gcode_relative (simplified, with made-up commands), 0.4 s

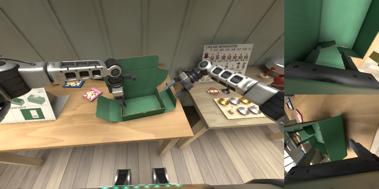R 497 -187 97, -13 70 -71, 13 -69 -71, 110. L 463 108 84, 2 0 -100, -99 -16 -2, 68. Base. Head -2 48. Camera 117 -3 510, 66 -2 -75, -3 -100 0

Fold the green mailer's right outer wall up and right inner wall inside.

T1 G91 G1 X-0.1 Y0.1 Z-23.9 A2.0 B0.5 C0.1 S110.0
T2 G91 G1 X0.0 Y0.0 Z0.0 A0.0 B0.0 C0.0 S69.8
